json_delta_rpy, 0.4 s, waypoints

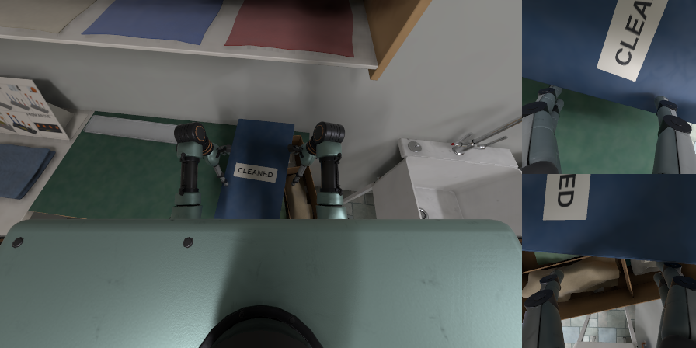R 442 -137 157, 0 28 -96, 100 -7 -2, 126, tips 0 -75 145, 12 74 146, -12 74 147. L 441 152 154, 0 -29 -96, -100 -7 3, 126, tips 0 75 146, 12 -74 147, -12 -74 146. Base. Head 0 66. Camera 112 5 819, 41 0 -91, 0 -100 0

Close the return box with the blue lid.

{"right": {"position": {"x": 0.2, "y": -3.7, "z": -0.9}, "rotation": {"roll": 0.2, "pitch": 0.0, "yaw": 0.4}, "thumb": {"thumb_x": 0.0, "thumb_y": 0.3, "thumb_z": 0.4}, "index": {"index_x": 0.0, "index_y": 0.1, "index_z": 0.8}, "middle": {"middle_x": 0.0, "middle_y": 0.1, "middle_z": -0.1}}, "left": {"position": {"x": 0.5, "y": -5.2, "z": 0.8}, "rotation": {"roll": 0.1, "pitch": -0.1, "yaw": -0.4}, "thumb": {"thumb_x": 0.0, "thumb_y": -0.1, "thumb_z": -0.2}, "index": {"index_x": 0.0, "index_y": 0.7, "index_z": 0.7}, "middle": {"middle_x": 0.0, "middle_y": 0.6, "middle_z": 0.1}}, "base": {"forward": 2.4, "left": -16.2, "turn_left": 0.0}}
